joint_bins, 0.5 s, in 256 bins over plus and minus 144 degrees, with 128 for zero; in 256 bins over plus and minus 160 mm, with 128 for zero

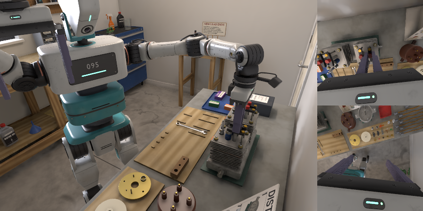R joints 151 28 -122 76 -41 107 -140, 417 -201 461, 0 0 -100, 0 -100 0, 128. L joints 102 35 -96 52 -83 96 -139, 601 336 207, 1 0 -100, 41 -91 0, 15. Torso joints 392. Base. Camera 953 -206 652, -73 46 -50, 55 83 -5

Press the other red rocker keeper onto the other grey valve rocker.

128 128 128 128 128 128 128 255 129 128 128 128 128 129 128 0 128 128 128 128
